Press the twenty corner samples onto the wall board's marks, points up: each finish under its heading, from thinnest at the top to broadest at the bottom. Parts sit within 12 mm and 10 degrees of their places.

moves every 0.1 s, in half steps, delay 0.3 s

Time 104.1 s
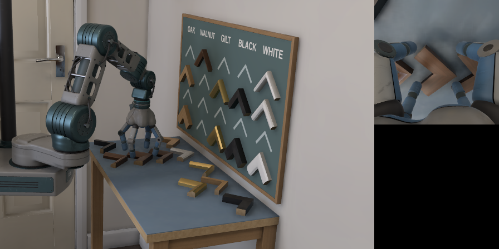C516 R465658702499600500594501466100t500441657i559500657m500560657r441500657e435553651

hold
hold
Rt500512500i488500500m500488500r512500500
R500498500
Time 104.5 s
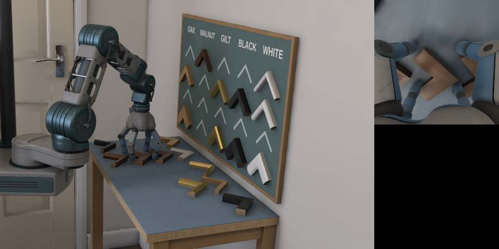C516 R465660702499600501594501466100t500441657i559500657m500560657r441500657e435553651

Rt500512500i488500500m500488500r512500500
Rt500501500i499500500m500497500r501500500
Rt500504499i496500499m500490498r504500499
R500498500t500508498i491500498m500483497r509500498
R500486500t500509498i489500498r511500498
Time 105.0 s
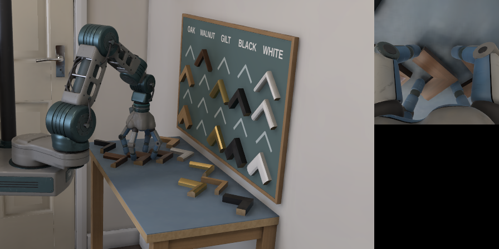C516 R465660702499600501594501466086t500449658i547500657m500554658r453500657e435553651

R503472501499500498500t500513498i488500498m500481497r512500498
R515458505506500487500t500513498m500480497
R530450511512500471500
R538448515516500464500
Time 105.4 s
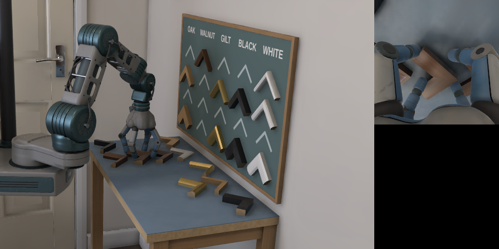C516 R465657702499600501594501466085t500449657i538500655m500553657r462500655e434553650

R539450517516502464500
R541454516516502464500
R540462514515502462500
R541474516515502462500
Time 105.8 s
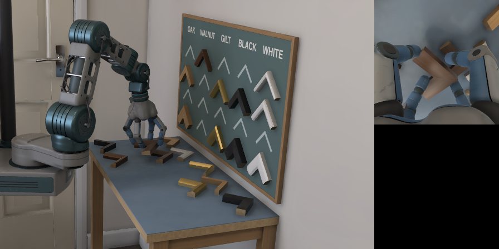C516 R473647705522597511592483465084t500449657i533500654m500553658r466500654e427549644

R541486516516502464500e484506498
R538492515516502464500
R536494514515502462500
R536498516515500462500
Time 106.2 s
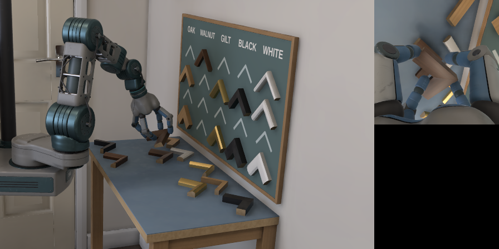C516 R482641709546586520585464461084t500449657i533500654m500553658r467500654e424549641

R536498514516500464500
R534498510517502463500
R532498511517502463500
R530500511515502462500
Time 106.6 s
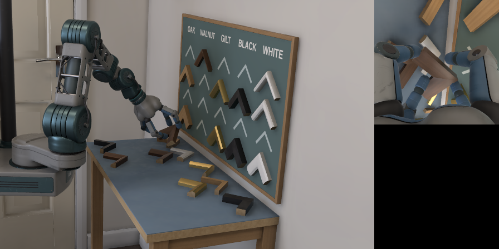C516 R491639712567569528572448455084t500449657i533500654m500553658r467500654e423550645

R530498511515502462500
R528498510517500461500
R528496510517500463500
R528498510516500464500
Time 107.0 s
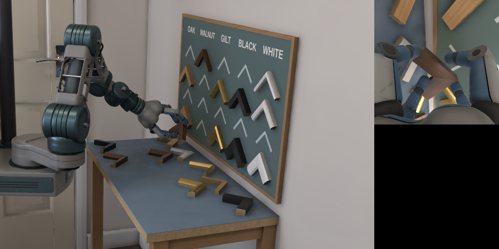C516 R498638714583545533556436447084t500449657i533500654m500553658r467500654e422556656

R530498511515502462500
R536500514517502461500
R538500513516502464500
R526502507510500477500
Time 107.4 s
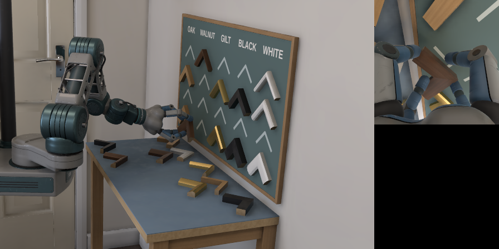C516 R503636716591522537541430441084t500449657i533500654m500553658r467500654e423565666

hold
hold
hold
hold
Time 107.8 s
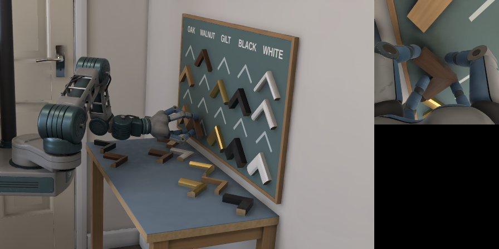C516 R509635719593500537526429434084t500449657i533500654m500553658r467500654e426583677

R514502507500502500500
R528504515502504499500
R529504514
R521500509
